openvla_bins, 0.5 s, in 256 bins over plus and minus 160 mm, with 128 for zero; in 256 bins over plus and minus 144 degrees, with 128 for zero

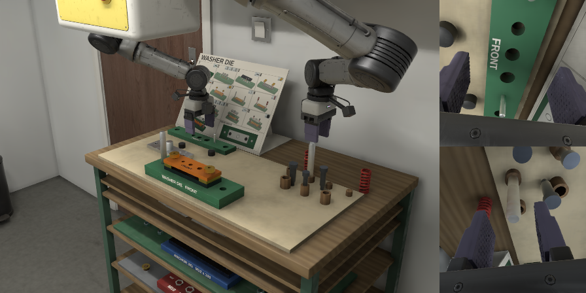R 269 -34 1272, 1 92 39, -69 29 -66, 44. L -69 -70 1602, 1 92 39, 69 -29 66, 82. Base. Camera 635, -1 -92 -39

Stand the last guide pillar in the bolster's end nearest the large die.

121 147 145 128 128 128 118 128 128 128 128 128 128 223 128 128 128
